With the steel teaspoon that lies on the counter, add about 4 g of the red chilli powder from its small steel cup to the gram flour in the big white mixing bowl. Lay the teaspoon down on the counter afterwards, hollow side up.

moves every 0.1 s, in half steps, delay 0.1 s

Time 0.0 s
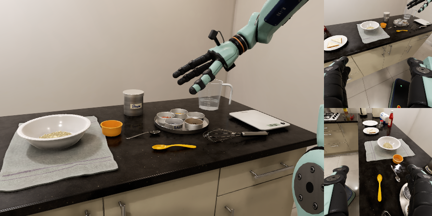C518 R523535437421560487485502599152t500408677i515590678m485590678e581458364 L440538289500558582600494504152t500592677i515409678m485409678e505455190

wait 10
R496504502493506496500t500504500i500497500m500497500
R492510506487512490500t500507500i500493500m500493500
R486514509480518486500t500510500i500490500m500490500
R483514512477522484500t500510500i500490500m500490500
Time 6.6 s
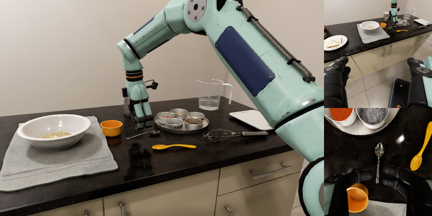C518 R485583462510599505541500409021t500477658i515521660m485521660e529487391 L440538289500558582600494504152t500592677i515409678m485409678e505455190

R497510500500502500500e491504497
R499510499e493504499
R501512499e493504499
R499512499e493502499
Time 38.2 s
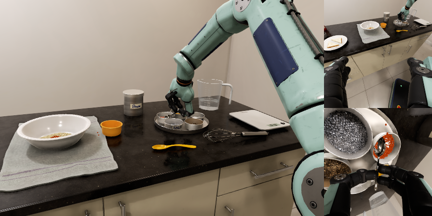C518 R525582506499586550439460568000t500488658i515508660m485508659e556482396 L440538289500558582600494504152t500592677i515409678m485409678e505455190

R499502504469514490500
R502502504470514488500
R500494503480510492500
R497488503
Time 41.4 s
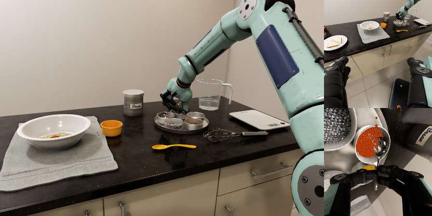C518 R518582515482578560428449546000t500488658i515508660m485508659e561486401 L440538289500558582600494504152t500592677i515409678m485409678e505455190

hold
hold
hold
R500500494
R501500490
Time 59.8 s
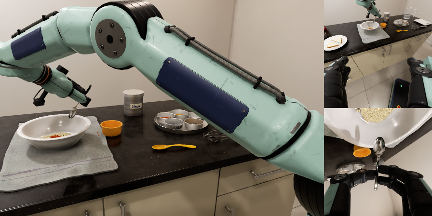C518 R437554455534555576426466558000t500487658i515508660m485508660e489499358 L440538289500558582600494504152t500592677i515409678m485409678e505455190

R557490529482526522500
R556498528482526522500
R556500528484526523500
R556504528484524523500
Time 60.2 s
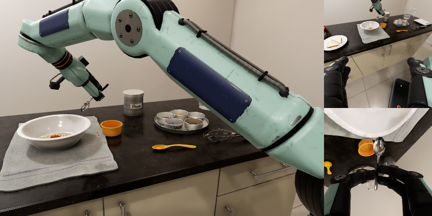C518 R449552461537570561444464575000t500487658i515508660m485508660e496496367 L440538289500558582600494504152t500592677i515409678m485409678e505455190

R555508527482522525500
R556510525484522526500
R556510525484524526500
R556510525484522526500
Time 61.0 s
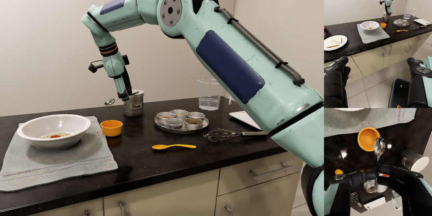C518 R474557472521593530488472595000t500487658i515508660m485508660e519488385 L440538289500558582600494504152t500592677i515409678m485409678e505455190

R554514524485520530500
R557514527485520530500
R563514529488520527500
R572514535499520513500
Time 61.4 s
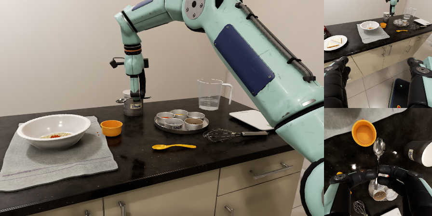C518 R484560476506598519505481598000t500487658i515508660m485508660e529485390 L440538289500558582600494504152t500592677i515409678m485409678e505455190

R579512539510522498500
R575508537517522485500e514492500
R569506535516518477500
R563506535516516471500
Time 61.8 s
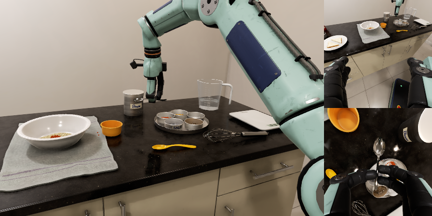C518 R499563484508597522521477595000t500487658i515508660m485508660e537483392 L440538289500558582600494504152t500592677i515409678m485409678e505455190

R559508536516516468500
R561516538516514466500
R561524538513512466500
R556534536510510469500
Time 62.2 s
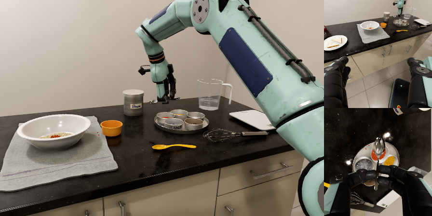C518 R513565492531590530525462589000t500487658i515508660m485508660e531487393 L440538289500558582600494504152t500592677i515409678m485409678e505455190

R546538533508508471500
R532540522506506479500
R516538512504504487500
R507532504
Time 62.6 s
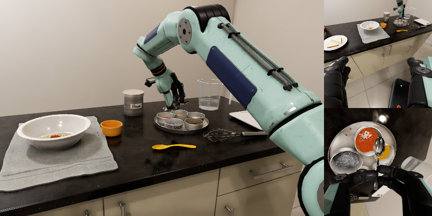C518 R524574499550580532522452585000t500487658i515508660m485508660e524499397 L440538290500558581600494504152t500592677i515409678m485409678e505455190

R501530501
R500526500501498501500
R500522497
R500514497501500501500
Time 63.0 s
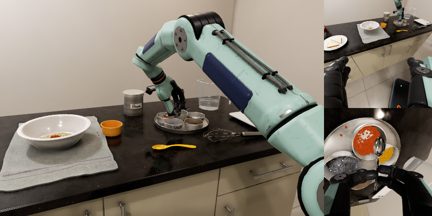C518 R525579499551579533521451585000t500487658i515508660m485508660e523500398 L440538289500558581600494504152t500592677i515409678m485409678e505455190

R499510499503500503500
hold
hold
hold
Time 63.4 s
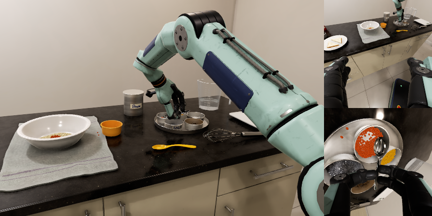C518 R525582499550580534522450584000t500487658i515508660m485508660e523499397 L440538289500558582600494504152t500592677i515409678m485409678e505455190

hold
hold
hold
hold
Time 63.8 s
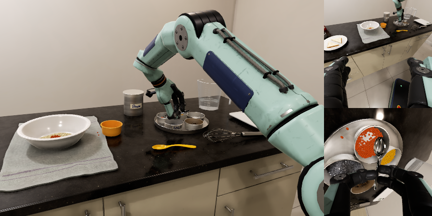C518 R525582499550580534522450584000t500487658i515508660m485508660e523499397 L440538289500558582600494504152t500592677i515409678m485409678e505455190

hold
hold
hold
hold
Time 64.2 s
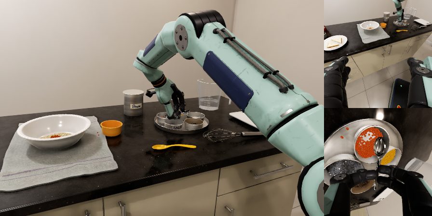C518 R525582499550580534522450584000t500487658i515508660m485508660e523499397 L440538289500558582600494504152t500592677i515409678m485409678e505455190

hold
hold
hold
hold
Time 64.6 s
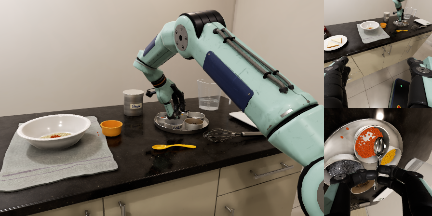C518 R525582499550580534522450584000t500487658i515508660m485508660e523499397 L440538289500558582600494504152t500592677i515409678m485409678e505455190

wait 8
R498500496
R494500492
R491500486
R490500482
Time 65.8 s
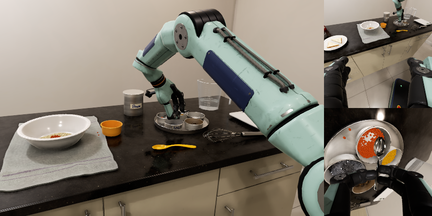C518 R524582498550580534522450584000t500487658i515508660m485508660e523499397 L440538289500558582600494504152t500592677i515409678m485409678e505455190

R488498481
R487500479497500500500
R487500479494502503500
R488502481493506507500
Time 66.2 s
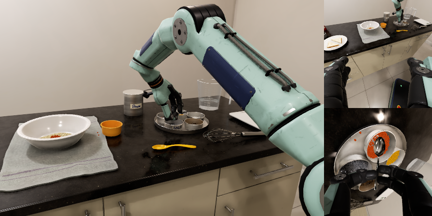C518 R521582493550580533522451585000t500487658i515508660m485508660e522496395 L440538289500558582600494504152t500592677i515409678m485409678e505455190

R491500486489508512500
R495500490484512517500
R500500497481514520500
R504502501477516522500
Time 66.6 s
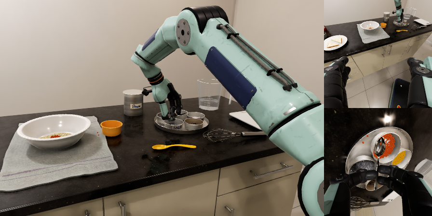C518 R520582490544587522532462586000t500487658i515508660m485508660e524497396 L440538289500558582600494504152t500592677i515409678m485409678e505455190

R506502503475516523500
R504502501477514522500
R504494501482508516500
R504488501
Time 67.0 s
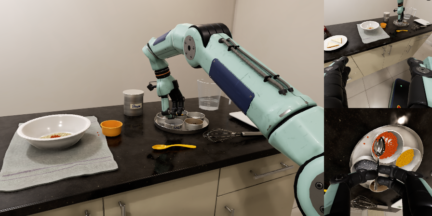C518 R520582490531595503546482587000t500487658i515508660m485508660e530506404 L440538290500558582600494504152t500592677i515409678m485409678e505455190

R506488508501494499500
R509490514510484490500
R512492519515476487500
R513492521518474484500
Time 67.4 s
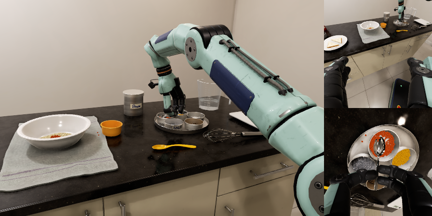C518 R522580493533594508539479590000t500487658i515508660m485508660e531507405 L440538289500558581600494504152t500592677i515409678m485409678e505455190

R511492521519472485500
R508494521519472485500
R506496522518472487500
R505498524518470487500
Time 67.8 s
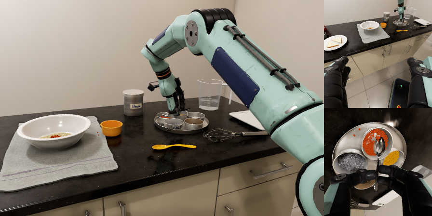C518 R524579498539588527517464592000t500487658i515508660m485508660e530498400 L440538289500558581600494504152t500592677i515409678m485409678e505455190

R506500525519470488500
R504502523518472490500
R500508514513482495500
R500514506
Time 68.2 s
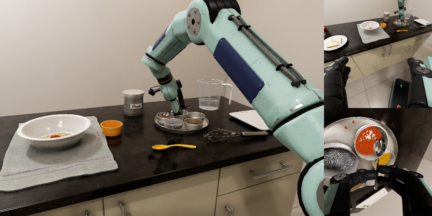C518 R525579503539580545496453588000t500487658i515508660m485508660e530492395 L440538289500558582600494504152t500592677i515409678m485409678e505455190

R500514500
R501510499501500501500
hold
hold
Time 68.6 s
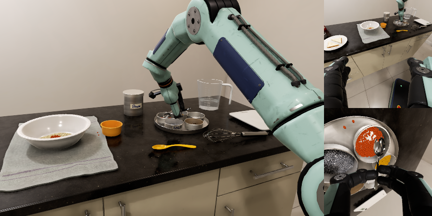C518 R525581503538580547495451587000t500487658i515508660m485508660e530491395 L440538289500558582600494504152t500592677i515409678m485409678e505455190

hold
hold
hold
hold
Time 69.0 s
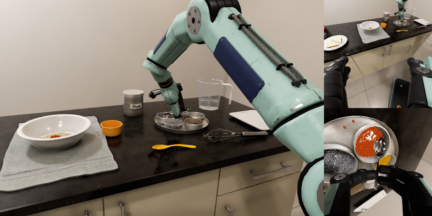C518 R525581503538580547495451587000t500487658i515508660m485508660e530491395 L440538289500558582600494504152t500592677i515409678m485409678e505455190

hold
hold
hold
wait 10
R496500496
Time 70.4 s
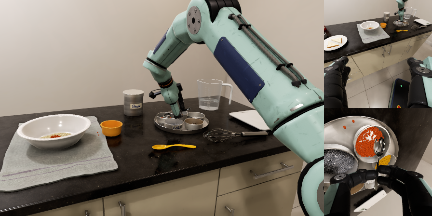C518 R525581503538580547495451587000t500487658i515508660m485508660e530491395 L440538289500558582600494504152t500592677i515409678m485409678e505455190

R493500493
R490500488
R488500483
R488500481
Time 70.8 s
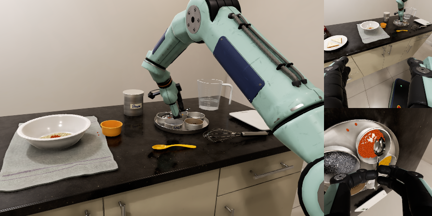C518 R524581502538580547495451587000t500487658i515508660m485508660e529490394 L440538289500558582600494504152t500592677i515409678m485409678e505455190

R491500478
R495500476496500502500
R499500477493502504500
R502498480489506506500
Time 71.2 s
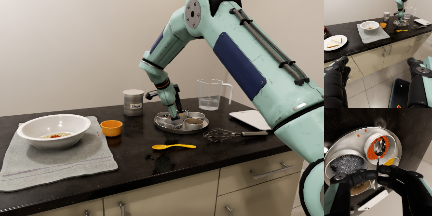C518 R522582497537581546495452588000t500487658i515508660m485508660e530487391 L440538289500558582600494504152t500592677i515409678m485409678e505455190

R504500484483510509500
R505500494476514511500
R507502501472516512500
R506502503471516514500
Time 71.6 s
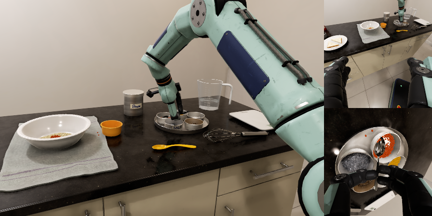C518 R523582494534588532506464593000t500487658i515508660m485508660e532491396 L440538289500558582600494504152t500592677i515409678m485409678e505455190

R503502503469514515500
R503500503471514516500
R506500503471512519500
R507498501475510523500
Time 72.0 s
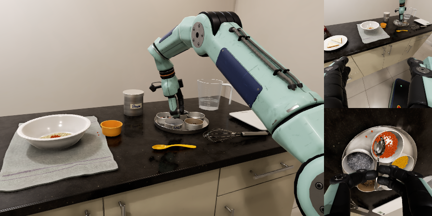C518 R523582494526596509519486597000t500487658i515508660m485508660e535504406 L440538289500558582600494504152t500592677i515409678m485409678e505455190

R507494501483508530500
R510490504494504533500
R510486507502502532500
R496478499501500525500
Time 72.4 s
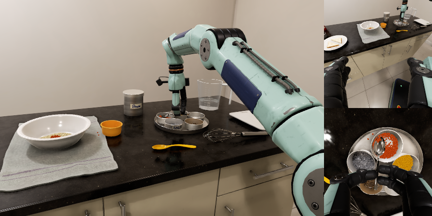C518 R524581494508600498524500597000t500487658i515508660m485508660e542507410 L440538290500558582600494504152t500592677i515409678m485409678e505455190

R481468491498498517500
R470462485493496513500
R463456481493494510500
R453454477493490507500
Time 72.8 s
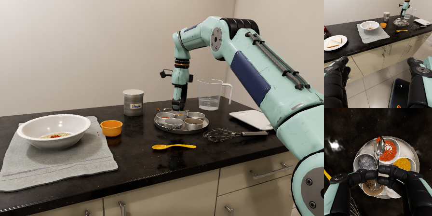C518 R520575493494600497522505597000t500487658i515508660m485508660e547502409 L440538289500558582600494504152t500592677i515409678m485409678e505455190

R440454471496488504500
R427458464500484503500
R417464460501482501500
R410478456504480501500
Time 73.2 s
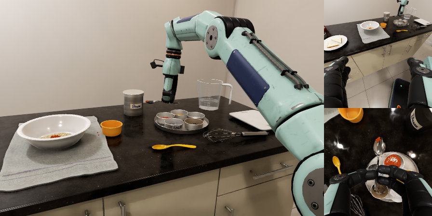C518 R506565486490599494511507599000t500487658i515508660m485508660e541500406 L440538289500558581600494504152t500592677i515409678m485409678e505455190

R407492456504478501500
R407496456504478501500
R407498456506478503500
R405500455506480503500
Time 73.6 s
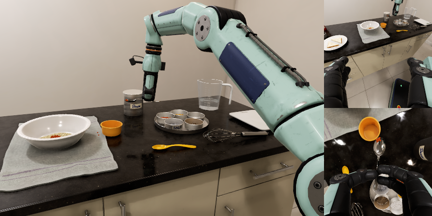C518 R489563478491599495498505600000t500487658i515508660m485508660e535497401 L440538289500558581600494504152t500592677i515409678m485409678e505455190

R405500455506480503500
R407500456506480503500
R407500456506478503500
R405500458507478501500
